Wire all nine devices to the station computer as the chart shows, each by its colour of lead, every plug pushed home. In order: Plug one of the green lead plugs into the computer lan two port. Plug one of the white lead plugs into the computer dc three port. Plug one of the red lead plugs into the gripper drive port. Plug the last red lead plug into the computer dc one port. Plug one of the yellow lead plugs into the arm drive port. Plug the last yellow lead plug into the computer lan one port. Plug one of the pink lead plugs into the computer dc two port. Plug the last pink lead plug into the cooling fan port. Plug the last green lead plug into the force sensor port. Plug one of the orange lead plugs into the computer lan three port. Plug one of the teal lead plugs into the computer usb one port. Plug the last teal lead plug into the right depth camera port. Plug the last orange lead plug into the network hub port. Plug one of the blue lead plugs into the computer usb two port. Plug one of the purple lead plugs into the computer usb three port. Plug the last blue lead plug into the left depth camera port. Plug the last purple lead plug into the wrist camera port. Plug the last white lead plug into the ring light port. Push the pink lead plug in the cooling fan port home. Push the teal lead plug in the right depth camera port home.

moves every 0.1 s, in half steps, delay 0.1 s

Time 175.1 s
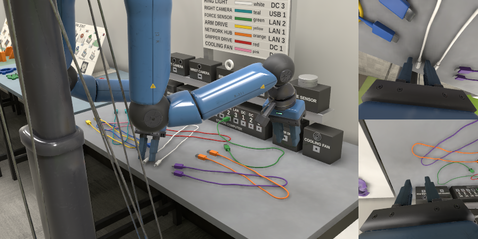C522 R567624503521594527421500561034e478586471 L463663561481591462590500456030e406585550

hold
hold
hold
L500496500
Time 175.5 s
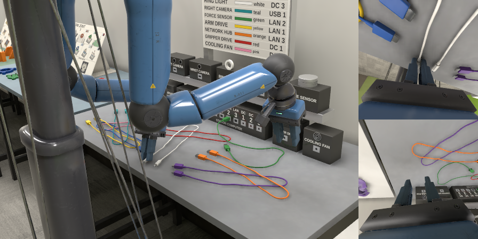C522 R567624503521594527421500561034e478586471 L463663561481591463590500456011e406585550

L500478500
L500458500
L502434499500498500500
L504420499502494501500
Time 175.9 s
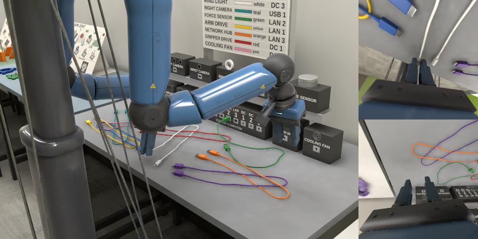C522 R567624503521594527421500561034e478586471 L464654561482591463590500456011e404584549

L520432508511480505500
L542456519520462508500
L557486525524448509500
L563508525525442507500
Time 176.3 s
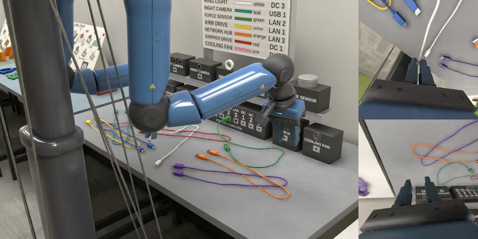C522 R566624503521594527421500561034e478586471 L472644564486595471598509482011e406585551

L568516525526440504500
L568516525525440501500
L566514524521438498500
L566512522520436498500
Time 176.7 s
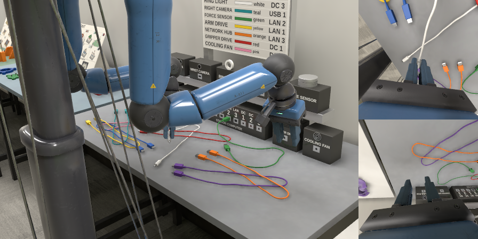C522 R567624503521594527421500561034e478586471 L487648570494599484595510530011e414586555

L568512523520436496500
L569510521517438493500
L569506521516438490500
L571506521514436488500
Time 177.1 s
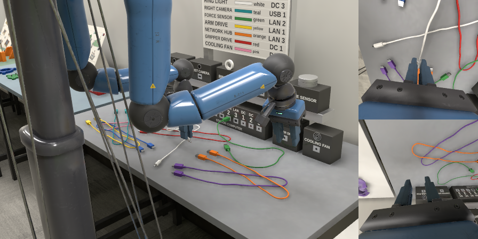C522 R567624503521594527421500561034e478586471 L502650574504600497569499572011e423586557

L571504519510436486500
L570502517509436484500
L570500517508436481500
L570500517504438480500
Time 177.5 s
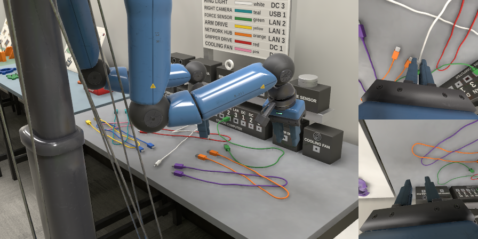C522 R567624503521594527421500561034e478586471 L518651578514599509525487596011e432585559

L571498515502438480500
L571496513501438477500
L569496512499438475500
L569496512497440474500
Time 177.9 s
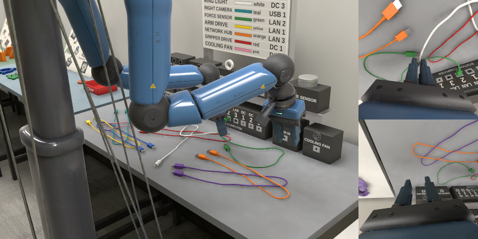C522 R567624503521594527421500561034e478586471 L534651582524595519476487596011e442583560

L575496514495442474500
L576500517493446475500
L570508523494462479500
L558514530498478487500
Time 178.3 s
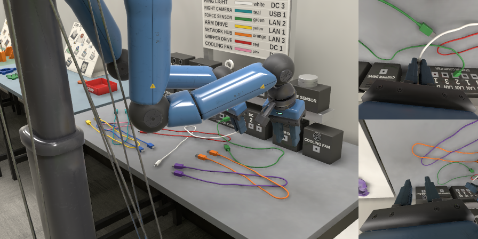C522 R567624503521594527421500561034e478586471 L551652586532591526440498580011e455578561

L541516529497490495500
L529514523498496499500
L513508512
hold
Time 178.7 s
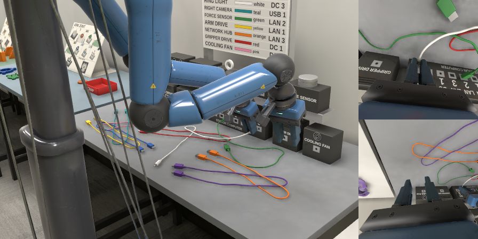C522 R567624503521594527421500561034e478586471 L558655591533591527436500577011e465574563

hold
hold
L505500504
L512498508
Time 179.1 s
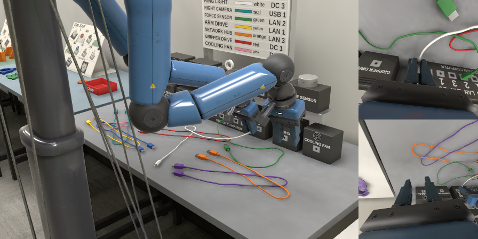C522 R566624503521594527421500561034e478586471 L558655591533591527436500577011e465573564

L517498513501500502500
L517500513
L521498515
L522498517
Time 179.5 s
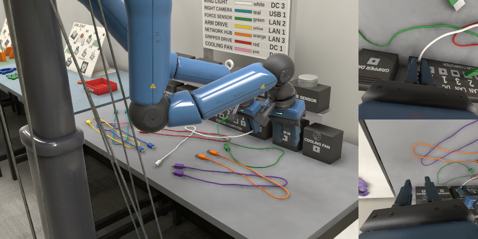C522 R566624503521594527421500561034e478586471 L561655593531591527436499577011e471569565

L519498514
hold
L505498504
L497498497
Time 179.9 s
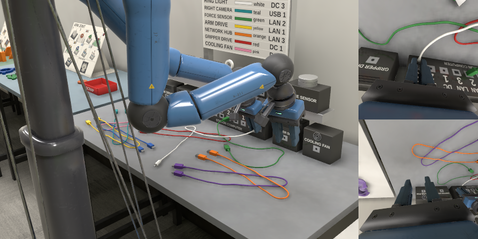C522 R566624503521594527421500561034e478586471 L562655594531591527436499577011e472568565

L495498494
hold
hold
hold
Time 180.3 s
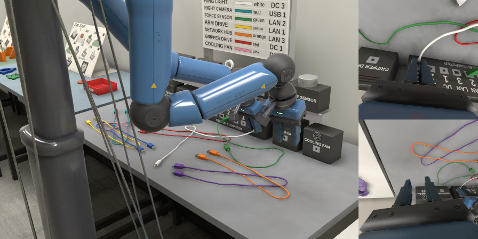C522 R567624503521594527421500561034e478586471 L562655594532591527436499577011e471570565

L497496497500500500523
hold
hold
hold
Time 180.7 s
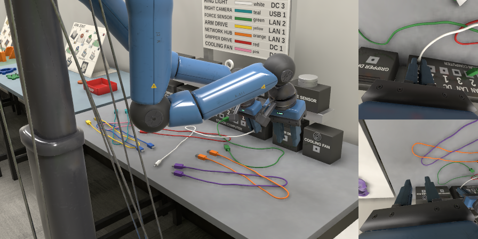C522 R567624503521594527421500561034e478586471 L562655593532591527436499577017e470570565

hold
hold
L499498498
L492486491501500498500
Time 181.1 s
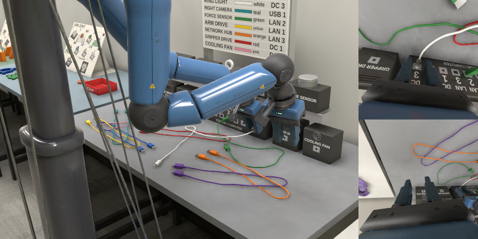C522 R567624503521594527421500561034e478586471 L561654593532591527436499577034e469570565

L482468484501500496500
L459454475501502498500
L440444471499506498500
L418448480499510496500
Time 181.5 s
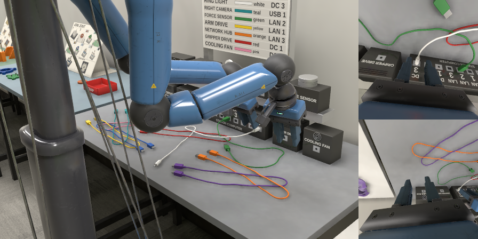C522 R567624503521594527421500561034e478586471 L553645588534590526438501578034e454579561

L404456492501516496500
L397464503501518498500
L393470508502518499500
L391474509502516501500
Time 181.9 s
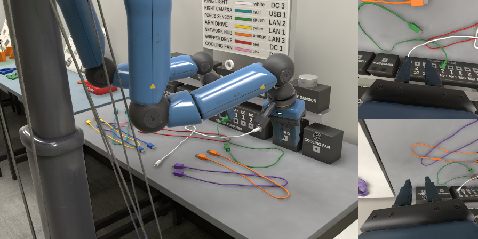C522 R567624503521594527421500561034e478586471 L530636587540589522448502586034e429586558

L389476508501514502500
L387476508501512504500
L386478510500510506500
L386482512500506506500
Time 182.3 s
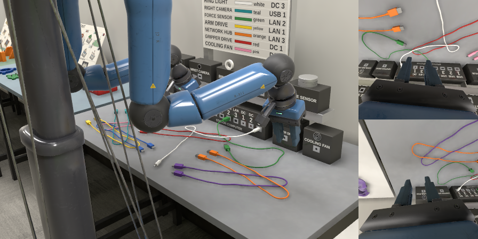C522 R567624503521594527421500561034e478586471 L505630589540590519457500590034e407585552

L386484512500502508500
L385484514498498508500
L385486514498494508500
L392486513496490507500
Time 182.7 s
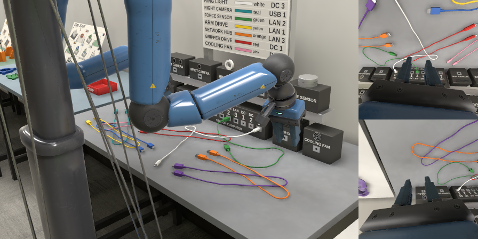C522 R567624503521594527421500561034e478586471 L480627592535592518456499590034e392580539

L402486514496486507500
L423490512496486507500
L449496510499488504500
L473498507499492502500
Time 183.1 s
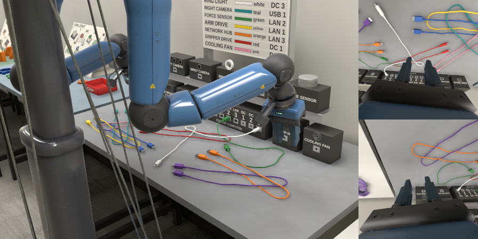C522 R567624503521594527421500561034e478586471 L463624594530594518448500585034e390576526

hold
hold
hold
hold
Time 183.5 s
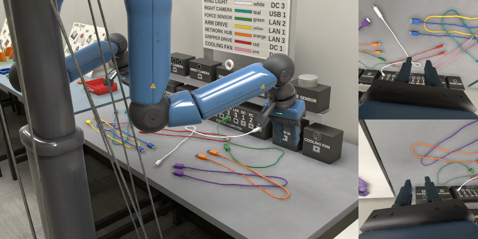C522 R567624503521594527421500561034e478586471 L462624595529594518447500585034e391576525

B500504500
B500511500
B500520500
B500528501
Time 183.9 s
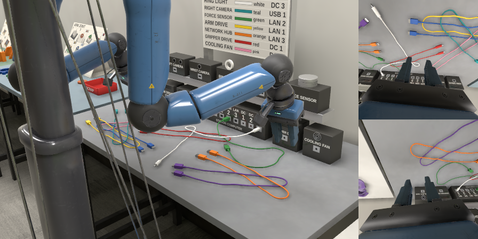C522 R564625506521594527421500561034e475586475 L460624597529594518447500585034e388576529

B500535501
B500541501
B500546500
B500550500
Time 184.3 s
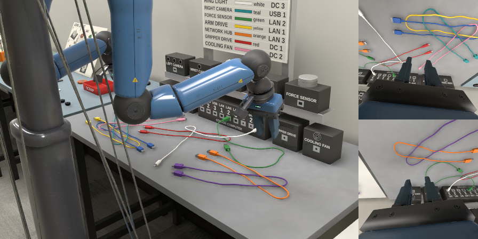C522 R552624521521594527420500561034e464586489 L447624612529594518447500584034e376576543

B500553501
B500554501
B500554501
B500554501
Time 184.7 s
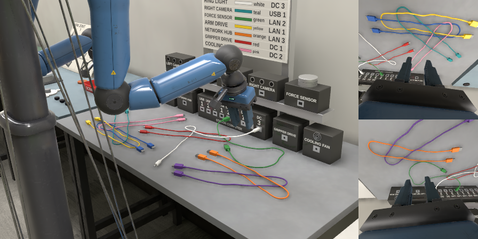C522 R537624539521594527420500560034e448586507 L432624631529594518446500584034e361576561

B500552501
B500548501
B500542501
B500537500
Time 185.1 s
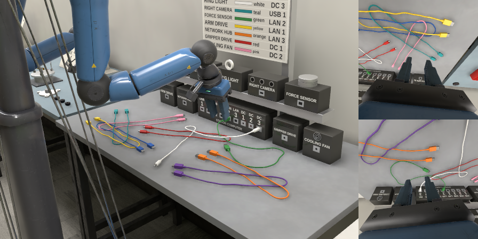C522 R523624557521594527420501560034e434586524 L417624648529594518446501584034e347576578

B500531500
B500524501
B500515501
B500507500
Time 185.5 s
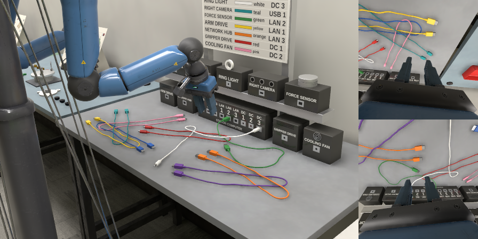C522 R515624565521594527420501560034e427586532 L410624656529594518446501584034e340576586

hold
hold
hold
hold
